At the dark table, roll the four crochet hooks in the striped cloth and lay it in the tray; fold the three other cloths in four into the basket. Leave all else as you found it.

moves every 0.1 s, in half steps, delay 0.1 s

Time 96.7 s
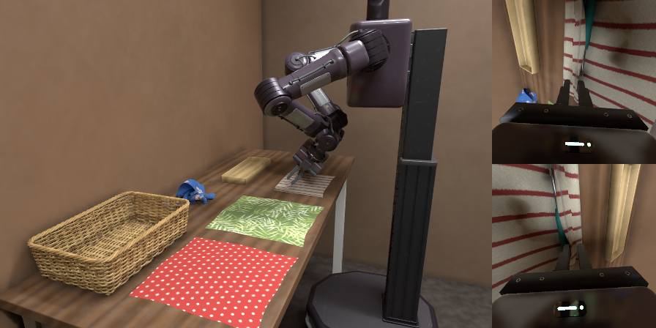C517 R554620608441577525429436530015e553515621 L542621575441577525571564470015e522534513

R479502510 L480502508500498500500 B489504494
R477502510500498500500 L480502508500498500500 B488504493
R475500509500496500500 L478500509500496500500 B486504492
R475500509500496500500 L478500509500496500500 B485505492
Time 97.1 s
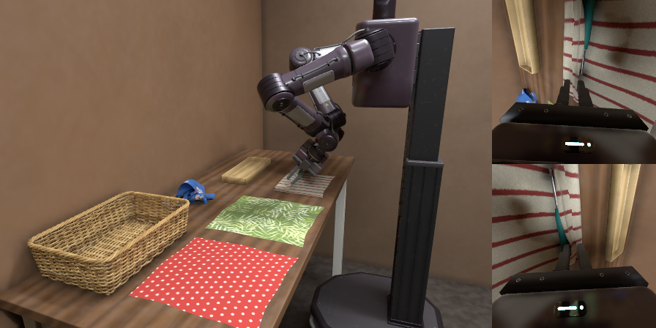C517 R553620608441577525430436530015e557511622 L542621575441577525571564470015e524531514

R475500509500496500500 L478500509 B486505492
R473502509 L478502509500498500500 B486505493
R474502511500498500500e502486526 L478502509500496500500 B487504493
R478502509500496500500e501488528 L480500508 B488504493
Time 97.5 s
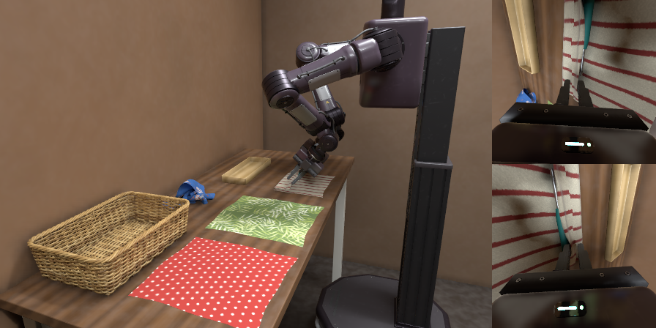C517 R554620608441577525429436530015e564506623 L542621575441577525571564470015e527528512

R480500508e504490527 L483500507500498500500 B489504494
R483500507500498500500e504492522 L486502506500498500500 B490503495
R487502502 L489502503 B493502496
R492502503 L492500503 B495502497
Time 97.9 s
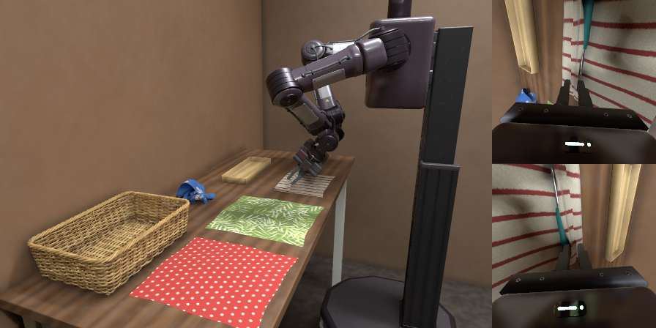C517 R554620608441577525429436530015e570504627 L542621575441577525571564470015e530527511

R495502504
hold
hold
hold
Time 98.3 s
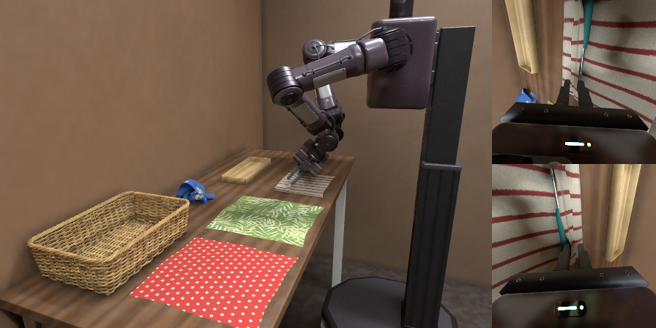C517 R554620608441577525429436530015e572503627 L542621575441577526571564470015e530526511

R503500499
hold
hold
hold
R505498498500500500503e501502507 L505498498500500500503
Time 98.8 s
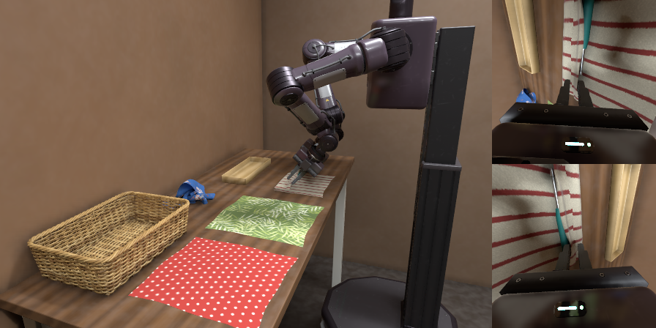C517 R554620608441577525429436530015e571503627 L542621575441577526571564470015e530526511

R512494495500500500509e502508517 L508494497500500500509
R520490492499500497500e507512531 L515490497499500497500
R525488491497500496518e510514537 L519486494497500496518
R523486490497498494500e510504537 L519482494497500494500
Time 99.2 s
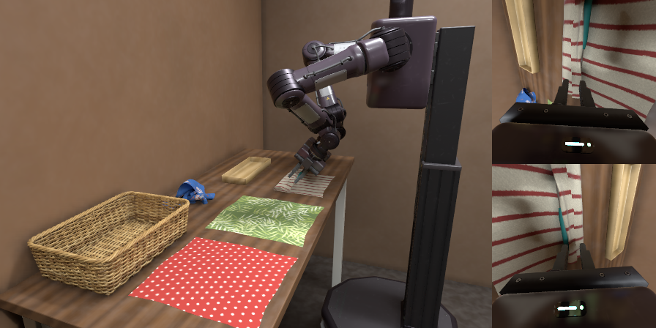C517 R556618607442578525429437531029e572505631 L544619574443578525572563469028e531528509

R519484490496498491515e510490537 L515480497497500489515
R511482492489498486500e519472555 L508482502496500482500e504504475
R501484494484496478515e529460574 L503482508495502475515
R492486494482496475500e540470584 L500486509495504470500
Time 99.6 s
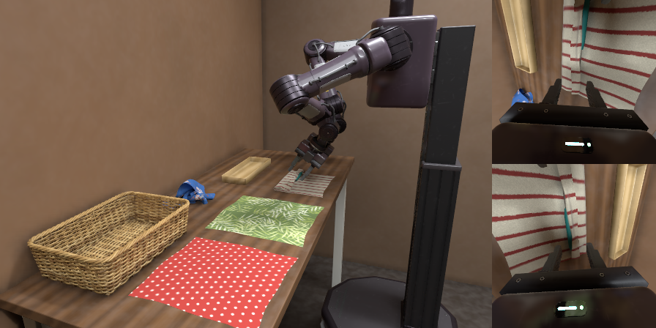C517 R560614605450584519423446533055e575503640 L547615574452585523578553467055e532531503

R488486494482496475508e545480578 L495486513495504470508
R485494494481496472500e544498568 L493496514493502469500
R480504499481498472504e538510553 L488504514492502467504
R478510502483498473500e525510533 L484510514492502467500
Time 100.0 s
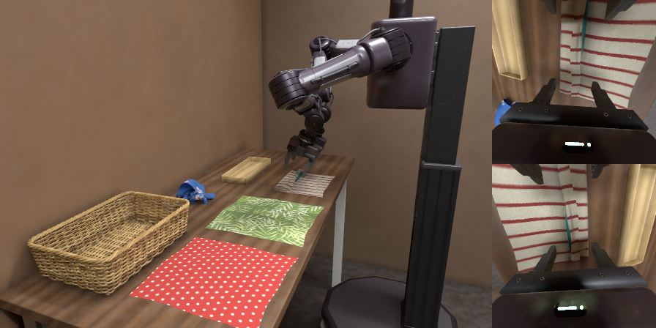C517 R556612603468595505413468537074e585499656 L545612577474594519587532463074e531528499

R478514502482498475505 L483512516493500469505
R478514502483500476500 L483514516495500470500
R478512502485500477500 L484512514496502473500
R484510501489500483500 L488510510497502480500
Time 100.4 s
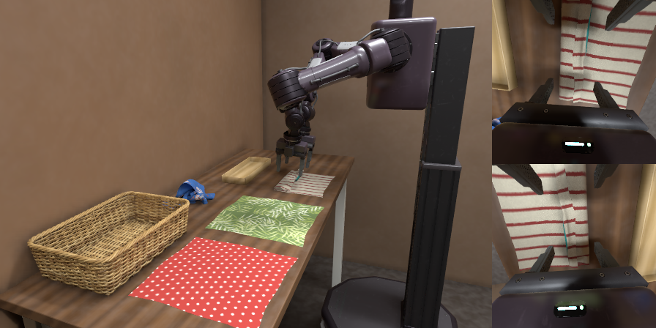C517 R551615604487599492408491539079e589501662 L541615580497599515592509461079e531527500

R491506500492500489500 L495506506498500487500
L499502502498500495500
R503502499498500499500
R503502499 L502502501500500500500
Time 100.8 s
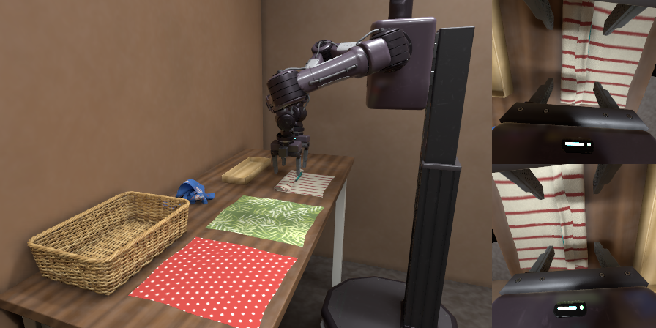C517 R549616604494599487408500539079e588502661 L539616581505599513592500461079e530527502

L502502501
hold
hold
R503506499 L501506498
R503512499 L501512498
